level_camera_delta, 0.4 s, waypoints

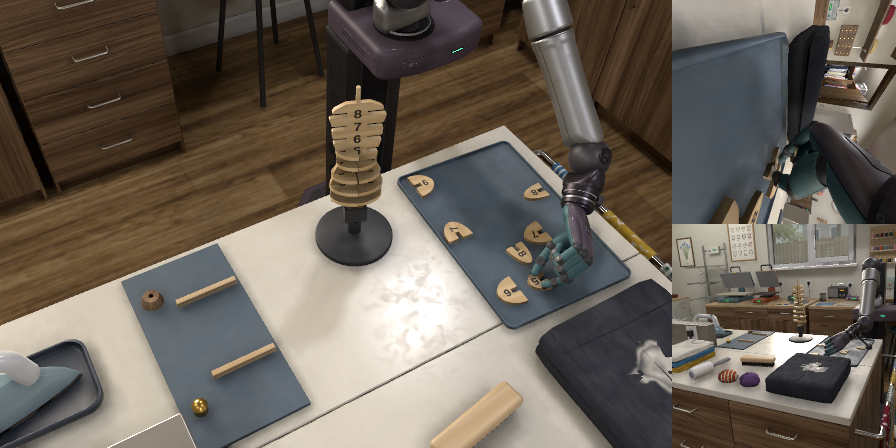R 393 1047 791, -72 59 -37, 46 0 -89, 6, tips 15 31 124, 16 62 125, 7 44 74, -10 40 66, -21 39 60. Base. Camera 1950, 1 75 66, 100 -1 0

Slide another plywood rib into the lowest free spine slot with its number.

R517492491500500500501t501500500i500500500m500500500r500500499l500500500
